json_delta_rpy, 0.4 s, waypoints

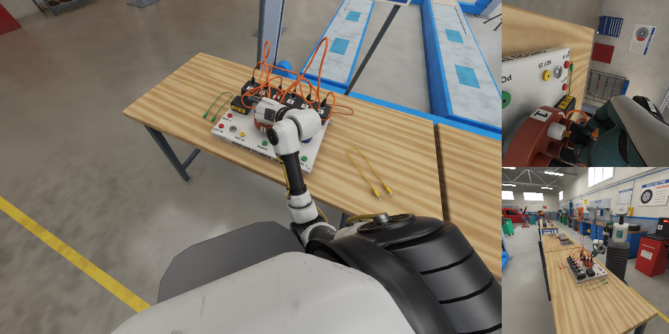R 539 -257 149, 74 -43 -51, 51 86 0, 2, tips 16 35 123, 16 60 125, 7 45 63, -10 43 56, -22 42 51. Base. Head -19 55. Camera 94 -27 578, 48 -19 -86, -33 -94 2

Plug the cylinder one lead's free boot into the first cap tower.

{"arm": {"position": {"x": -2.4, "y": 0.9, "z": -1.9}, "rotation": {"roll": 0.0, "pitch": 0.2, "yaw": 0.0}, "grip": 0.00, "thumb": {"thumb_x": 4.0, "thumb_y": 32.0, "thumb_z": -15.0}, "index": {"index_x": 6.8, "index_y": -33.0, "index_z": -17.8}, "middle": {"middle_x": 0.0, "middle_y": 0.1, "middle_z": 0.0}, "ring": {"ring_x": -0.2, "ring_y": 0.3, "ring_z": -0.2}, "little": {"little_x": 0.4, "little_y": 0.0, "little_z": -0.1}}, "base": {"forward": -0.1, "left": 0.0, "turn_left": 0.0}, "head": {"pan": -0.1, "tilt": 0.0}}
